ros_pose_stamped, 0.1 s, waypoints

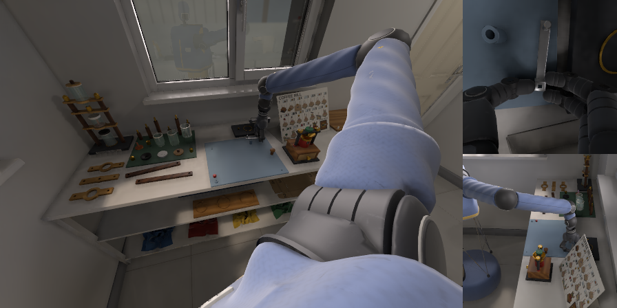R 654 -765 12, 5 -4 -100, 82 -57 7, 12, tips 0 -19 158, 15 16 160, -15 16 160. Base. Camera 119 -64 627, 57 -48 -66, -65 -76 0
pose: {position: {x: 0.6541, y: -0.7649, z: 0.0124}, orientation: {x: 0.886, y: 0.463, z: 0.015, w: 0.030}}
gripper: {position: 0.0120}
thumb: {thumb_x: 0.0000, thumb_y: -0.0187, thumb_z: 0.1582}
index: {index_x: 0.0152, index_y: 0.0159, index_z: 0.1597}
middle: {middle_x: -0.0152, middle_y: 0.0157, middle_z: 0.1598}
base: {forward: 0.0000, left: 0.0000, turn_left: 0.000}

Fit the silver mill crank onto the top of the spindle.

pose: {position: {x: 0.6533, y: -0.7630, z: 0.0123}, orientation: {x: 0.886, y: 0.463, z: 0.019, w: 0.028}}
gripper: {position: 0.0000}
thumb: {thumb_x: 0.0000, thumb_y: -0.0161, thumb_z: 0.1572}
index: {index_x: 0.0152, index_y: 0.0139, index_z: 0.1588}
middle: {middle_x: -0.0152, middle_y: 0.0139, middle_z: 0.1590}
base: {forward: 0.0000, left: 0.0005, turn_left: 0.000}
